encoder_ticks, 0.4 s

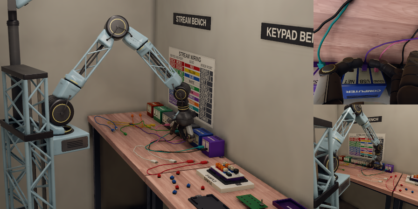R joints 5 35 -22 108 32 36 -126, 694 -225 43, 16 4 -99, 21 98 8, 14, tips 0 -20 158, 30 122 160, 0 18 160, -30 124 157. Torso joints 469. Base. Camera -899 -2158 818, 57 79 -23, 81 -58 1
2104,2445,1798,3271,2414,2457,616,14,0,-20,158,30,122,160,0,18,160,-30,124,157,469,0,0,2048

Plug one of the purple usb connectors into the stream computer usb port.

2096,2435,1799,3294,2418,2417,615,14,0,-20,158,30,127,156,0,18,161,-30,124,157,469,0,0,2048
